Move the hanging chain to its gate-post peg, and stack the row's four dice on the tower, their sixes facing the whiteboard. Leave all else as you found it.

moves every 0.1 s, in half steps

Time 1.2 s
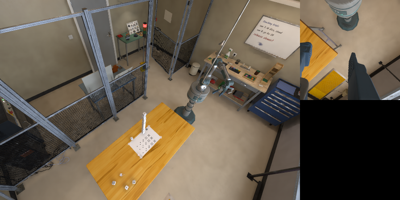C552 R777830545500600500596500474090e758750636

R500498503
R493492501498500501500
R485484497494502502495
R469468492487504506500
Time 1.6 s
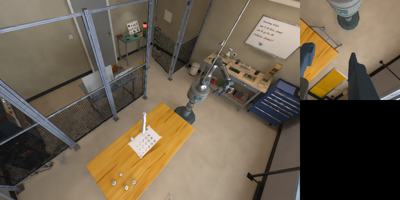C552 R775828544499600498596500473085e758750637

R451450486481506511496
R435434479475508514500
R423422474470512517495
R416414472467512517500
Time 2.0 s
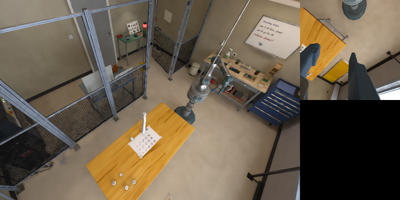C552 R761814539489597480594504466076e757751644

R417412473466512518495
R417410473466514521500
R416412475466514521494
R416410475467514520500
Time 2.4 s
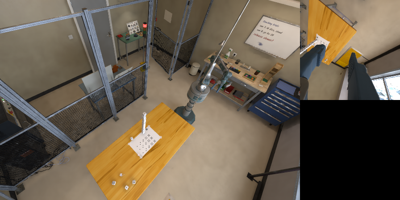C552 R744797533474588460590507456065e757751651

R416408475467514520495
R417406476466514521500
R418408478466514521494
R419406479466514521500
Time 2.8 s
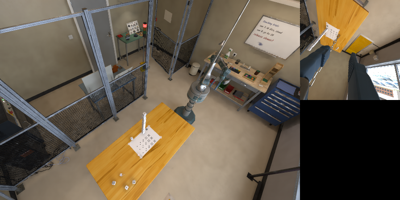C552 R727779528459573445584507446054e758752655

R419404479467512523494
R419404479467512523500
R419406479467512520493
R418404480467512520500
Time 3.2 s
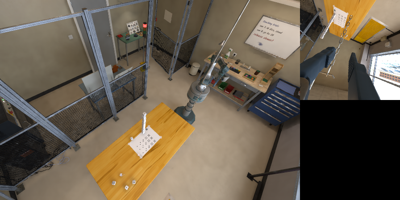C552 R713762524447556436579505439041e760752655

R418404480466512521495
R423410484468512522500
R433422486471510519500
R448440491478508514500
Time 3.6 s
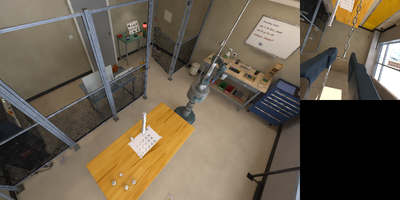C552 R696743519435532431573501432036e761751651

R465456496482506510500
R482474500
hold
hold
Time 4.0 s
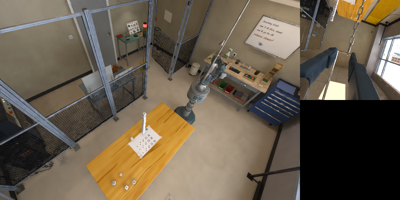C552 R692739519433527431572500431036e761751650

hold
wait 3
R501496504
R502496506
hold
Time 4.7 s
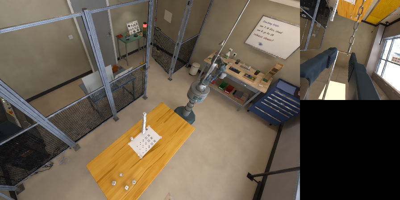C552 R692739519433526431572500430036e761751650

hold
hold
R496500495498500501497
R490502488498500501494
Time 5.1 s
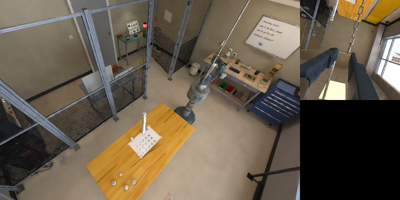C552 R692739518433526430572500430030e761751650

R480504473
R472506464500500500497
R466508460
R466510463
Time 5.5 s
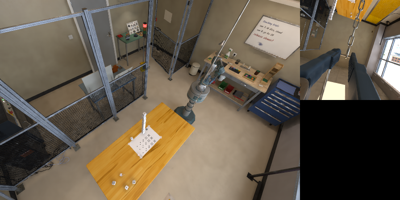C552 R686741510433526431572500430027e759750642

R468508472
R473506478
R476504484
R478504487498500501497
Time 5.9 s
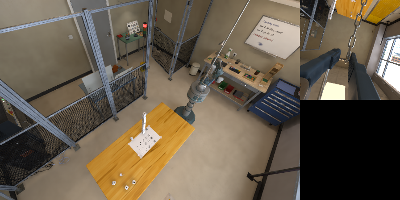C552 R680743505433526431572500430027e756750636

R485502492
R492500496
R497498500
hold
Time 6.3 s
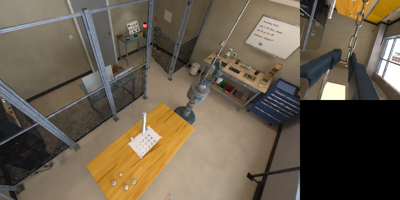C552 R678743503433525430572500430024e756751634

hold
R503498503500500500476
hold
hold
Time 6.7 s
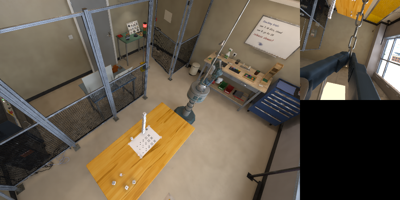C552 R678743503433525430572500431005e756751634

hold
hold
hold
R504494505
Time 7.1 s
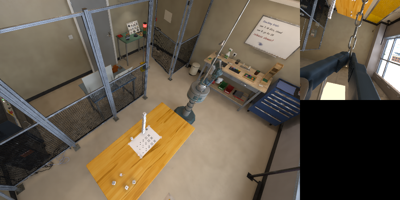C552 R678743503433525430572500431005e756751634

R505490503
R510482502
R514476501
R520472496
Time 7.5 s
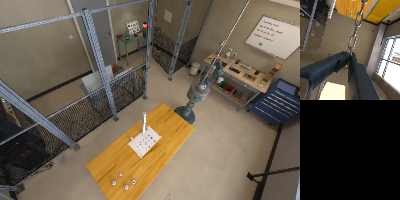C552 R680740503433526431572500430005e755751633

R525470489
R531472481
R537474476
R545480475
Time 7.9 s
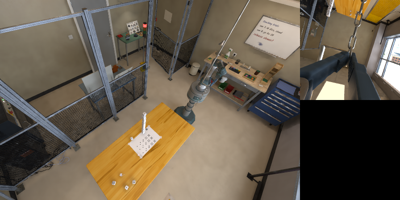C552 R686736499433526431572500430005e755751630

R550484484
R556492507
R561498532
R569506557
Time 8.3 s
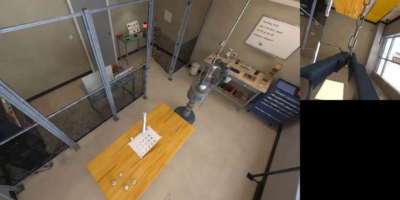C552 R698735501433525430572500430005e756751632

R572510573
R562516579503502497500
R543520582506504495500
R512526582509506492500
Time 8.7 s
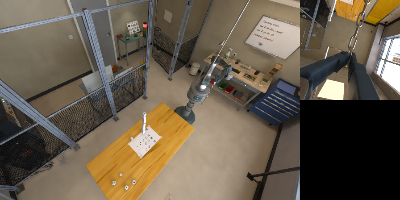C552 R709739516432527432571500429005e758751648

R483530585512510487500
R457536592516514481500
R442540596519516479500
R438542600520514478500
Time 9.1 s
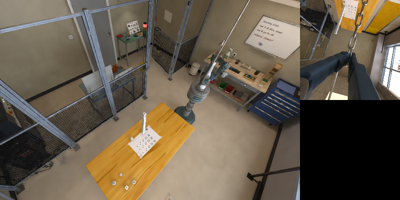C552 R700747534431543442564499423005e761752658

R442540604520514478500
R450538608519514479500
R455536611519512479500
R461536615517510480500
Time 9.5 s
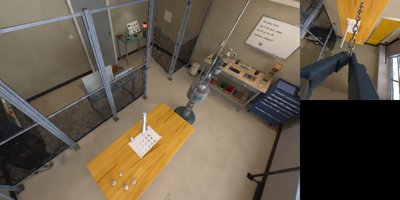C552 R690756556435560453559500419005e768754663

R464532615516510479500
R468530617514510480500
R468528617513508481500
R469526618511508485500
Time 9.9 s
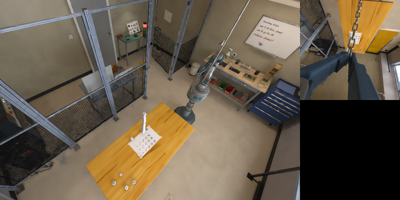C552 R683762578443572461555499416005e780756663

R470522620510508487500
R469522621509508489500
R467520619508508491500
R465518619508508494500
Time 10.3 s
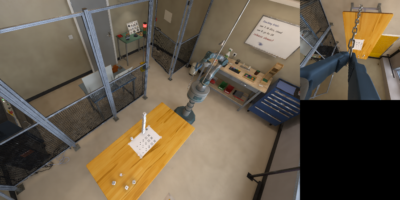C552 R677767602447578467551499414005e791757652

R465518619506510495500
R463518620504510499500
R463518620503510500500
R465518619503508500500
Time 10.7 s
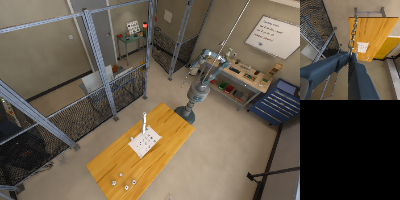C552 R670771625446579470547499412005e792756637

R466518621503508500500
R467518619501510504500
R469518621500510506500
R473518620498508507500
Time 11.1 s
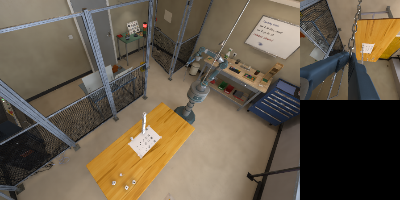C552 R663775648442577472543499410005e783754628

R473518620499508508500
R474520621498508510500
R476520620496508511500
R479518620494508515500
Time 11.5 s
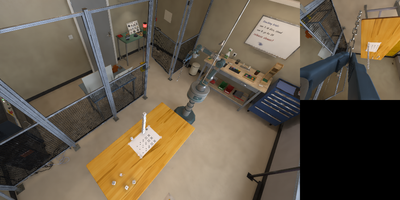C552 R658779671436572472539499408005e770752629

R479518620496508517500
R480518619494510518500
R480520619494510521500
R482520618494510524500
